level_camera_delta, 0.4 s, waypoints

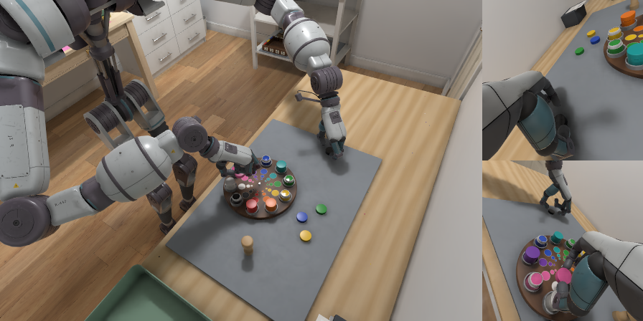R -68 768 592, 1 100 0, 100 -1 1, 15, tips 24 33 133, 26 82 135, 9 55 79. L 249 821 727, -1 100 -1, -32 0 95, 28, tips 24 -24 133, 25 -92 135, 9 -54 93. Base. Camera 846, -6 76 65, 100 8 0

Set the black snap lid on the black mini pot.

R481511543500500500485t500502498i501496499m500499501 L514514506500495499501t500500500i500500500m500499500 B500500500
